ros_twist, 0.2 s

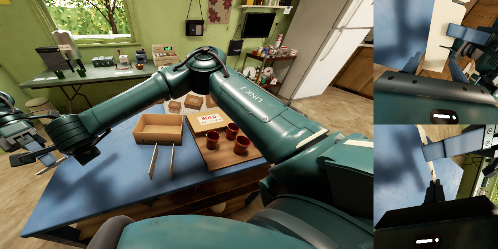R 486 152 156, 61 35 -71, 62 34 71, 2. L 470 221 151, -61 -35 -71, -61 -35 70, 68. Base. Head -27 40. Camera 105 -38 472, 68 -35 -65, -45 -89 0

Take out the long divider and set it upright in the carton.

right_twist: {linear: {x: 0.000, y: 0.000, z: 0.000}, angular: {x: 0.00, y: 0.00, z: 0.00}}
right_gripper: {position: 0.000}
left_twist: {linear: {x: 0.018, y: 0.013, z: 0.025}, angular: {x: -0.01, y: -0.03, z: -0.05}}
left_gripper: {position: 0.068}
cmd_vel: {linear: {x: 0.000, y: 0.000}, angular: {z: 0.00}}
head: {pan: 0.00, tilt: 0.00}
